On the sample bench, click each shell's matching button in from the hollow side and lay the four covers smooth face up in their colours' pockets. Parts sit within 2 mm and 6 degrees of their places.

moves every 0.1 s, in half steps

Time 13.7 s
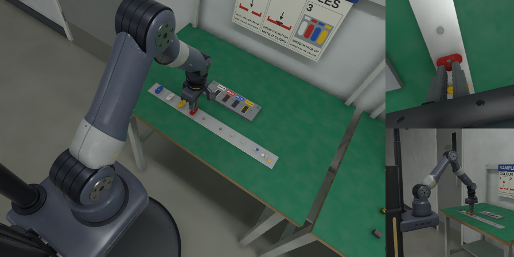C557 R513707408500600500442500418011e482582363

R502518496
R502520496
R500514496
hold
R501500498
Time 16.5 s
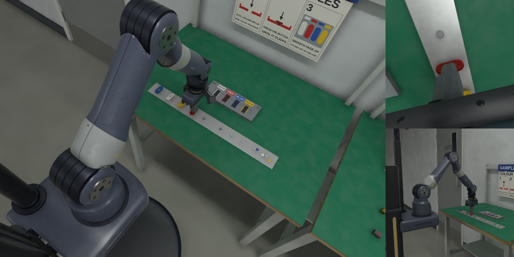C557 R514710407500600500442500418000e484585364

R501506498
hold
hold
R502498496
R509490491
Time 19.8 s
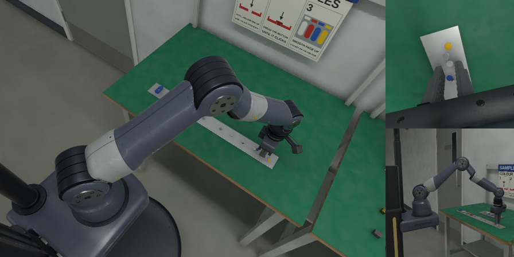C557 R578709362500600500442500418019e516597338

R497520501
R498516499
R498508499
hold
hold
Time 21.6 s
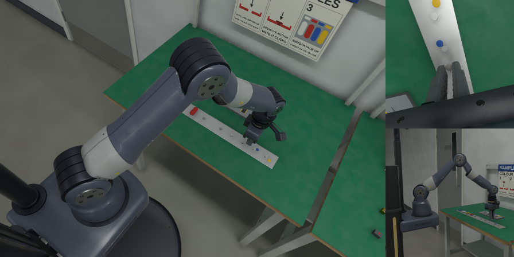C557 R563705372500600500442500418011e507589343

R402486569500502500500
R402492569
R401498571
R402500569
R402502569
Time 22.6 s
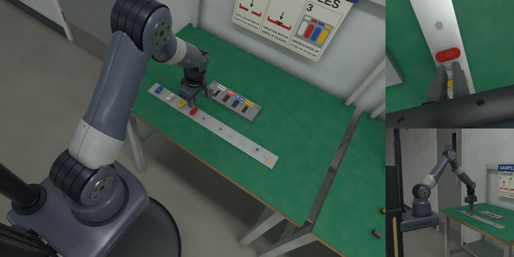C557 R509704411501600500441500419011e479581363

R406502564501502503500
R417504556
R436506543
R461506528
R483504512
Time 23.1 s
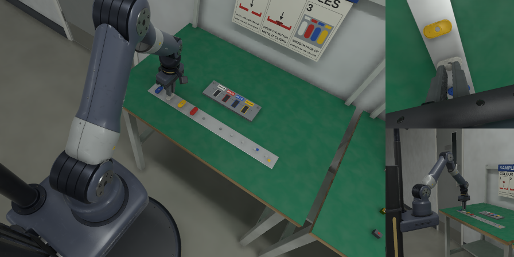C557 R490705424500600499440500420011e469584371

R495502502
R498500499
hold
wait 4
R502498496
hold
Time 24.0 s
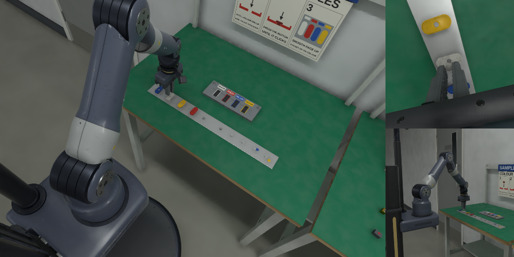C557 R489706425500600500440500420011e469584372

R502498496
hold
hold
R501506498
R501512498
R501518498
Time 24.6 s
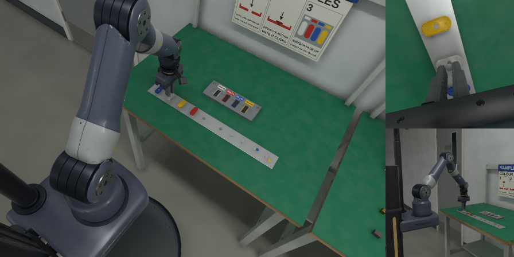C557 R489707425500600500440500420011e469585372

R501520498
R499514497
R499504497
hold
R501500498501500498506
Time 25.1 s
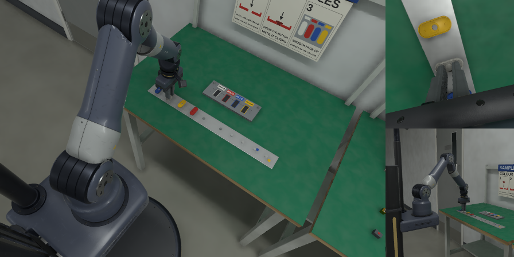C557 R489710424500600500440500420011e470586374

hold
R500498500500500500500
hold
hold
hold
R499494497
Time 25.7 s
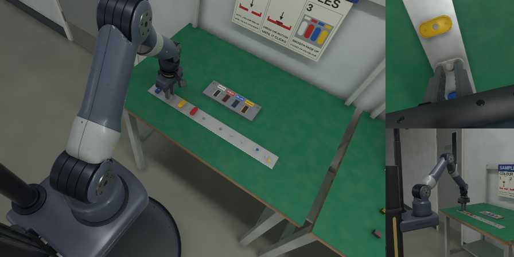C557 R489710425500600500440500420017e470586374

R500490496
R504492495
R507496494
hold
hold
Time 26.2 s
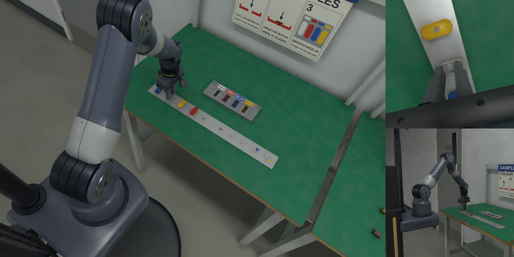C557 R490709424500600500440500420017e470586373

R501498498500500500483
hold
hold
hold
hold
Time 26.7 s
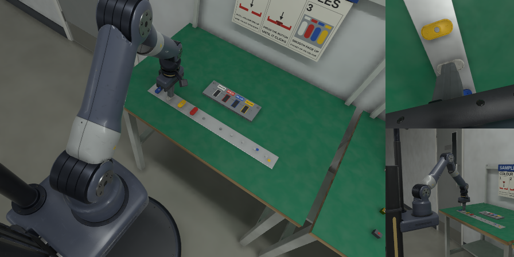C557 R490709424500600500440500420000e470586373

hold
R499502497
R499504497
R501506498
R501506498
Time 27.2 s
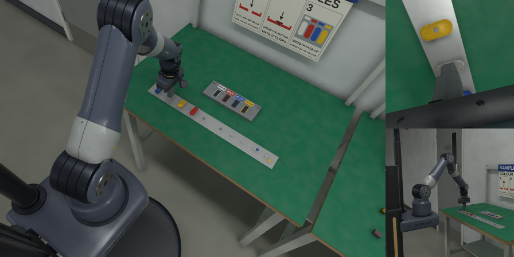C557 R490710424500600500440500420000e470586373

R501506498
hold
R501506498
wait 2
R502500496
R509492491
R529482476500502500500
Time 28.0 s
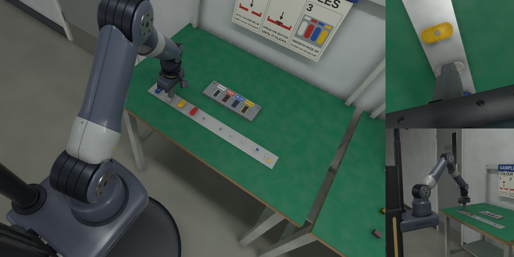C557 R492709423500600500440500420000e471586373

R551476462500504500519
R571480447500506500500
R585484436500506500500
R588488433500506500500
R589492431500506500500
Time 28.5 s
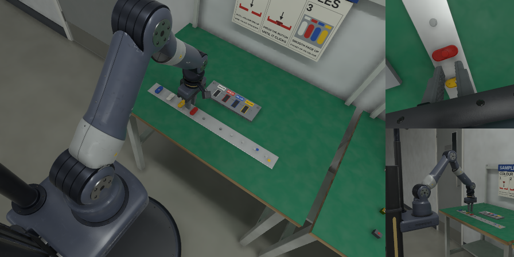C557 R513705408499600500436500423019e480582363

R591496432500506500500
R594498431500506500500
R591500432499506497500
R592502430499508497500
R589502431498508499500
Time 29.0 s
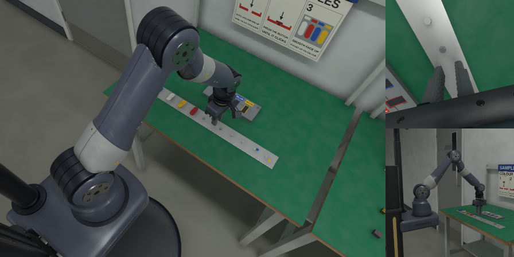C557 R538705389500600500431500428019e494583353

R592500430500506500500
R591500432500506500500
R589500431498506499500
R589502431499506497500
R591500432501506498500
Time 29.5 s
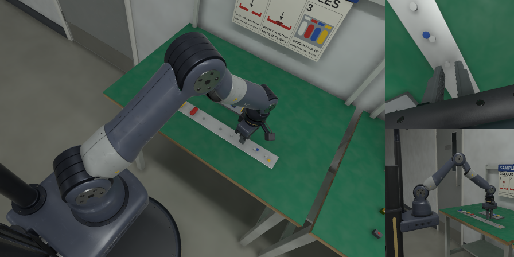C557 R563706371500600500427500432019e507588343

R588500433500506500500
R588502435498506499500
R573504443499506497500
R555506457501506498500
R533504476
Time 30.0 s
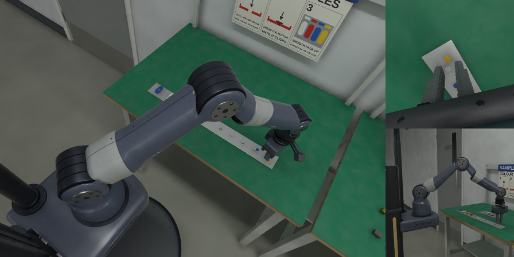C557 R583707356500600500423500436019e518597335

R515504487
R504502495
hold
hold
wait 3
R497498501
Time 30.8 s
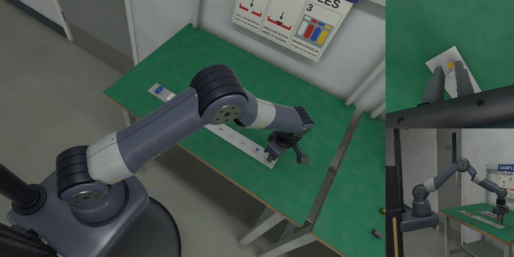C557 R584708355500600500423500436019e519599334

hold
hold
hold
R496506500500506500500
R496512500500510500500
R496518500500510500500
